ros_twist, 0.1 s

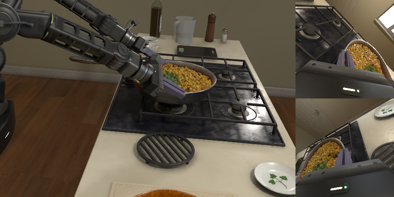R 725 199 128, 79 31 -54, 11 -93 -36, 4. L 648 495 128, 83 13 -54, 38 -85 37, 6. Camera 676 -875 624, -5 90 -44, 100 8 6

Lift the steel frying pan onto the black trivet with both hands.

right_twist: {linear: {x: 0.004, y: 0.001, z: 0.013}, angular: {x: 0.00, y: 0.00, z: 0.00}}
right_gripper: {position: 0.000}
left_twist: {linear: {x: 0.000, y: 0.002, z: 0.015}, angular: {x: 0.00, y: 0.00, z: 0.00}}
left_gripper: {position: 0.000}
